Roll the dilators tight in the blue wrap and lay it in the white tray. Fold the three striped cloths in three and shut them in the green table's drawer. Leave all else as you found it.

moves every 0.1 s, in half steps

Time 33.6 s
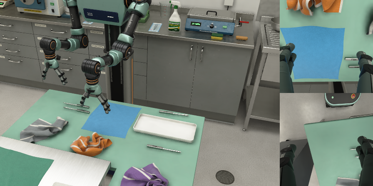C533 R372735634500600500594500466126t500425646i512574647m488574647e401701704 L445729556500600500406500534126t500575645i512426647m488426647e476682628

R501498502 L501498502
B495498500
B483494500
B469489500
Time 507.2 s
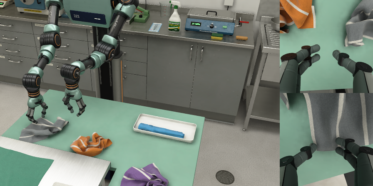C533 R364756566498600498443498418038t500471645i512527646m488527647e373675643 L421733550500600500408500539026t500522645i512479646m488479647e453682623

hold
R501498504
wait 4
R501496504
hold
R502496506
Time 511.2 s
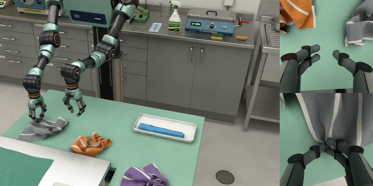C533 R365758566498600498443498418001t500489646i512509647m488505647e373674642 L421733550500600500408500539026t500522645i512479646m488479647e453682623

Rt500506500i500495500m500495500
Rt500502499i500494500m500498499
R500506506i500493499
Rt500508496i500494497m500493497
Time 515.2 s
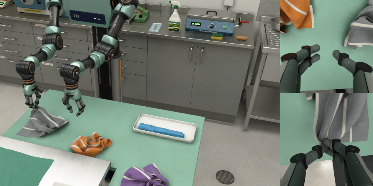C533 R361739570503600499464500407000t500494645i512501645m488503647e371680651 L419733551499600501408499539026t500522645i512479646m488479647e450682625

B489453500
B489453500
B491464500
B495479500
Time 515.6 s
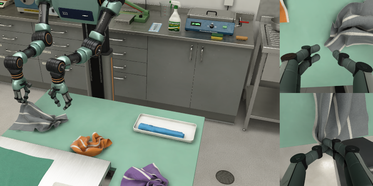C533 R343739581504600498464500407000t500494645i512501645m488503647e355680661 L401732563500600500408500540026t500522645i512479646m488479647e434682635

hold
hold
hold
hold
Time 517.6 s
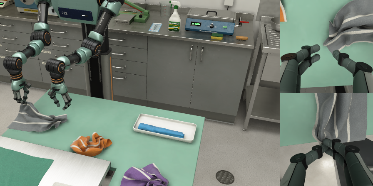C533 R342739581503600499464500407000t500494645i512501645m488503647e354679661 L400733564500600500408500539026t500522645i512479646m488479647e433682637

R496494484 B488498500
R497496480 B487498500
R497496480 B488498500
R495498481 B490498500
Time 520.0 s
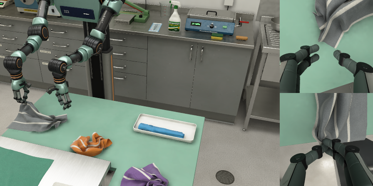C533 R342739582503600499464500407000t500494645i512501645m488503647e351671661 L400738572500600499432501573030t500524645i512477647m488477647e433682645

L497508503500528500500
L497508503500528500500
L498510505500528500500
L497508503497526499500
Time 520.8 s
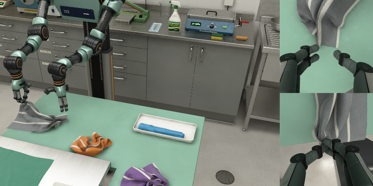C533 R342739582503600499464500407000t500494645i512501645m488503647e351671661 L399742573500600499463501593030t500524645i512477647m488477647e433682645

L499500503500506500500
hold
L501498502
hold
hold
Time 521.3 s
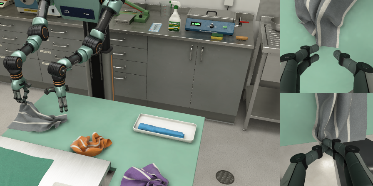C533 R342739582503600499464500407000t500494645i512501645m488503647e351671661 L398743572500600499467501594030t500524645i512477647m488477647e433682645

L500502504
L496508506498498501500
L493520509
L491530510500498500500
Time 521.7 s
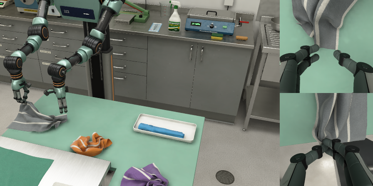C533 R342739582503600499464500407000t500494645i512501645m488503647e351671661 L397745573500600498466502594030t500524645i512477647m488477647e433682646

L493534509500498500500
L496534506500496500500
L500534504
L501532502
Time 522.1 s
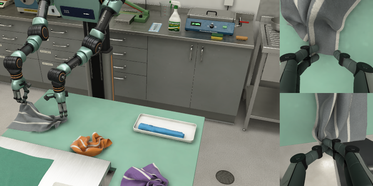C533 R342739582503600499464500407000t500494645i512501645m488503647e351671661 L396754574501600499464502593030t500524645i512477647m488477647e433682645

L501524502
L501514502
hold
L501500504
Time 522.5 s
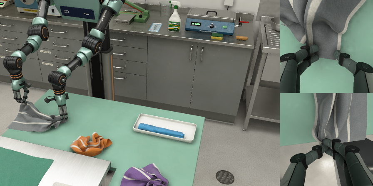C533 R342739582503600499464500407000t500494645i512501645m488503647e351671661 L396757574500600498464502593030t500524645i512477647m488477647e433681644

L501498504
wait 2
L501498502
L501502502
L501504502
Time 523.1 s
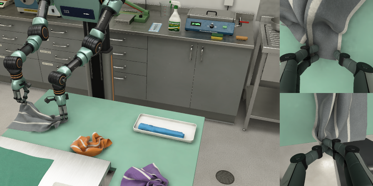C533 R342739582503600499464500407000t500494645i512501645m488503647e351671661 L396757574500600498464502593030t500524645i512477646m488477647e433681644

L501506504
L501506504
hold
hold
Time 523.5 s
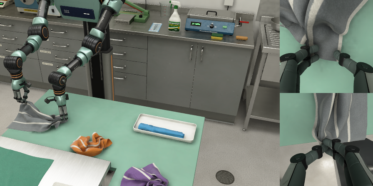C533 R342739582503600499464500407000t500494645i512501645m488503647e351671661 L396758574500600498464502593030t500524645i512477646m488477647e433680643

hold
L501506504
hold
Lt500501501i500499501
hold
Lm500501500
Lt500496500i500504500m500505500
Lt500495500i500505500
Lm500505500
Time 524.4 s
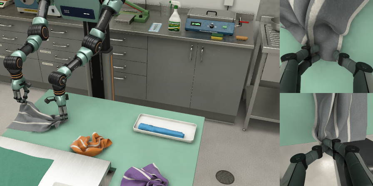C533 R342739582503600499464500407000t500494645i512501645m488503647e351671661 L396758574500600498464502593024t500521645i512480646m488480647e433680643

Lt500496500i500504500m500505500
Lt500496500i500504500m500505500
Lt500496500i500504500m500505500
Lt500496500i500504500m500505500
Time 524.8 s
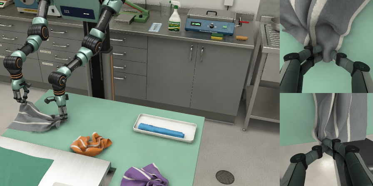C533 R342739582503600499464500407000t500494645i512501645m488503647e351671661 L396758573500600498464502593016t500517645i512484646m488485647e433680643

Lt500496500i500504500m500505500
Li500504501m500505500
Lt500496501m500505500
Li500504501m500505500
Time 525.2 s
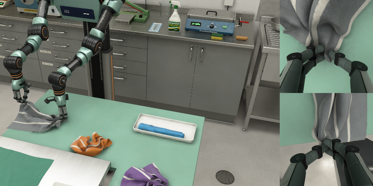C533 R342739582503600499464500407000t500494645i512501645m488503647e351671661 L396758573500600498464502593008t500514645i512488647m488489647e433680643

Lt500501500i500505500m500506500
Lt500501500i500506500m500502499
Li500506500
L503506507i500506500
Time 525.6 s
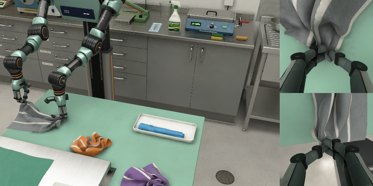C533 R342739582503600499464500407000t500494645i512501645m488503647e351671661 L396758573500600498464502593006t500514646i512494647m488490647e433680643

L503506507i500506500
Lt500493498i500504498m500505498
Lt500484493i500511494m500513495
Lt500475487i500517490m500519491
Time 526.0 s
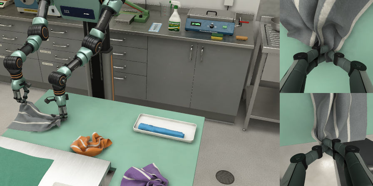C533 R342739582503600499464500407000t500494645i512501645m488503647e351671661 L396758574500600498464502593000t500511645i512497646m488494646e433681643

L502506506t500476486i500519489m500518491
hold
hold
L502506506
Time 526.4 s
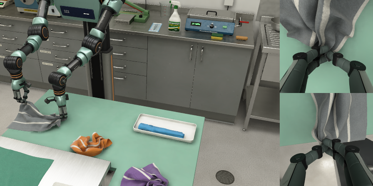C533 R342738582503600499464500407000t500494645i512501645m488503647e351671661 L396758574500600498464502593000t500509644i512497646m488497644e433681643

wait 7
L502508506
hold
hold
L502504506499504498500
R500494500 L504500505501506497500
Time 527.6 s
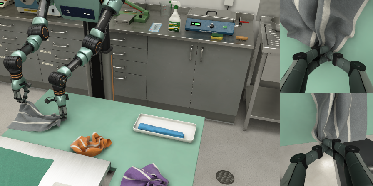C533 R342739582503600499464500407000t500494645i512501645m488503647e351671661 L396758573500600497465503593000t500509644i512497646m488498644e433681643

R501490502498500501500 L504490505502510499500
R501484502496500501500 L505478502502516499500
R503478503496500501500 L504464500500522500500
R503470501496500501500 L503450497500526500500
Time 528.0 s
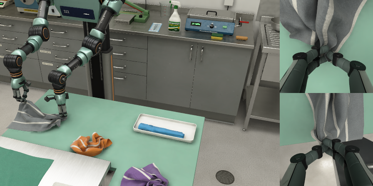C533 R342737581503600497464498407000t500494645i512501645m488503647e352672662 L397755573501600498473502596000t500509644i512497646m488498644e433682644

R500462500494500502500 L504440492497528499500
R497454499493498503500 L502428489494530500500
R497446497491496503500 L501420485493530503500
R499440496489494504500 L499416481493530503500
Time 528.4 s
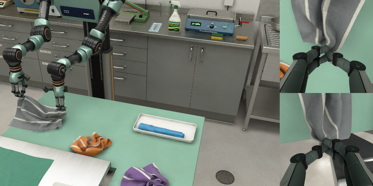C533 R341727580501600492465492406000t500494645i512501645m488503647e354674664 L397740571499600495496505600000t500509644i512497646m488498644e433682646

R498432494489494504500 L499408475493530503500
R495434493491496503500 L497410475493528503500
R494436489489498504500 L497412474489524504500
R493436488486498503500 L495414474486518503500
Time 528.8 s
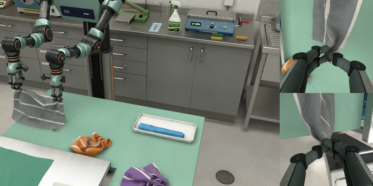C533 R340713578498599483469484406000t500494645i512501645m488503647e356674664 L396722565495599489516512598000t500509644i512498646m488498644e432679643

R493438488486498503500 L495416474482514504500
R491438486486500503500 L494418472483514506500
R491442486487500505500 L494424472485512506500
R492448484489500504500 L494428472485510506500
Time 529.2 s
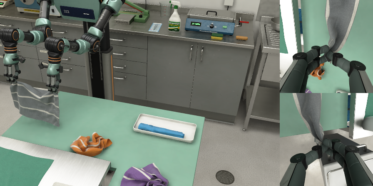C533 R338700574496596474470474408000t500494645i512501645m488503647e356673663 L395704558489597478525524594000t500509644i512498645m488498644e430676640

R494458485490500502500 L494444479487508505500
R494466489492500501500 L496456482491508503500
R496476495 L496470489494504500500
R497484499496500501500 L498480494494502500500
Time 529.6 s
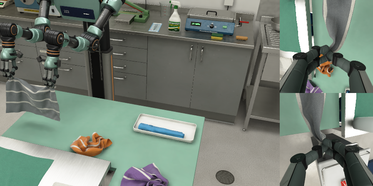C533 R337693571495595468470468410000t500494645i512500645m488503647e355671661 L393695553486595471530531590000t500509644i512498645m488498644e430673637

R500494500 L500492500
L501496502
hold
hold
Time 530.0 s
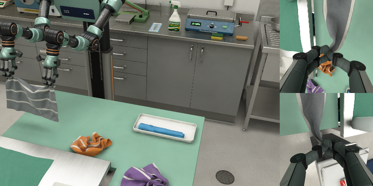C533 R337693571495594467470467410000t500494645i512500645m488503647e356671661 L393694553486594470530533590000t500509644i512498645m488498644e430673637

hold
hold
hold
hold
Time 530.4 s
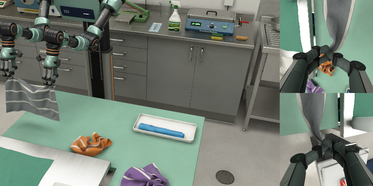C533 R337693571495594467470467410000t500494645i512500645m488503647e356671661 L393694553486594470530533590000t500509644i512498645m488498644e430673637

hold
hold
hold
hold
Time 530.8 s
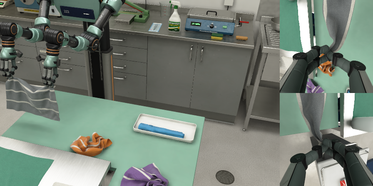C533 R337693571495594467470467410000t500494645i512500645m488503647e356671661 L393694553486594470530533590000t500509644i512498645m488498644e430673637

hold
hold
hold
hold
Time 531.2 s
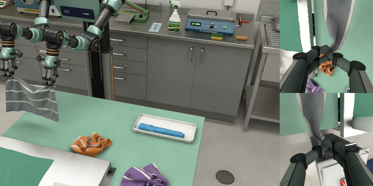C533 R337693571495594468470467410000t500494645i512500645m488503647e356671661 L393694553486594470530533590000t500509644i512498645m488498644e430673637

hold
hold
hold
hold
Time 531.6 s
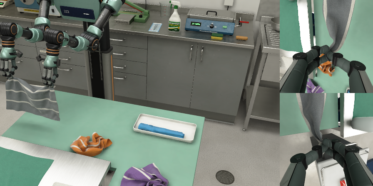C533 R337693571495594468470467410000t500494645i512500645m488503647e356671661 L393694553486594470530533590000t500509644i512498645m488498644e430673637

hold
hold
hold
hold
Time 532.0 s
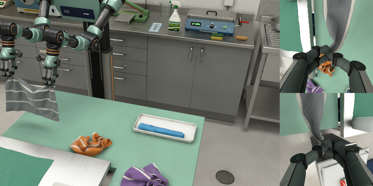C533 R337693571495594467470467410000t500494645i512500645m488503647e356671661 L393694553486594470530533590000t500509644i512498645m488498644e430673637

hold
hold
L505496502
L509496501
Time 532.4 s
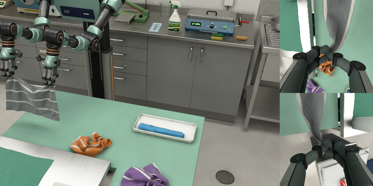C533 R337693571495594467470467410000t500494645i512500645m488503647e356671661 L393694553486594470530533590000t500509644i512498645m488498644e430673637

L511496500
L510496498
L510496498
L508496499
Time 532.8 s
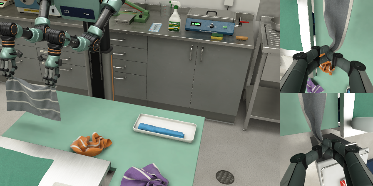C533 R337693571495594467470467410000t500494645i512500645m488503647e356671661 L396693552486594470530533590000t500509644i512498645m488498644e431673636

L509496501
L511496500
L511496500
L511498500
